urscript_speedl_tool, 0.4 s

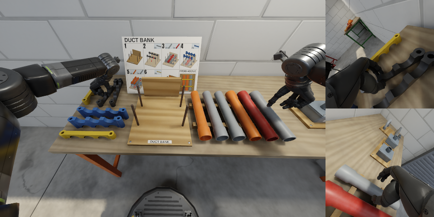R 505 352 325, -7 100 0, 100 7 -2, 49, tips 15 15 124, 23 79 125, 6 79 125, -10 40 66, -22 39 60. L -335 424 481, 0 100 0, 99 0 -17, 21, tips 15 -30 125, 23 -66 126, 5 -66 125, -10 -40 66, -21 -39 60. Base. Head 1 39. Camera 448, 0 76 65, 100 0 0

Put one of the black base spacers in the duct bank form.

speedl(in_tool([0.000, 0.000, 0.000, 0.00, 0.00, 0.00]), a=5) # right
rq_move(124) # right
set_thumb([0.000, 0.000, 0.000]) # right
set_index([0.000, 0.000, 0.000]) # right
set_middle([0.000, 0.000, 0.000]) # right
set_ring([0.000, 0.000, 0.000]) # right
set_little([0.000, 0.000, 0.000]) # right
speedl(in_tool([0.000, 0.000, 0.000, 0.00, 0.00, 0.00]), a=5) # left
rq_move(254) # left
set_thumb([0.000, -0.018, -0.005]) # left
set_index([-0.002, 0.011, 0.001]) # left
set_middle([0.003, 0.015, -0.002]) # left
set_ring([0.000, 0.000, 0.000]) # left
set_little([0.000, 0.000, 0.000]) # left
set_base([0.000, 0.000, 0.000])
set_head([0.00, 0.00])
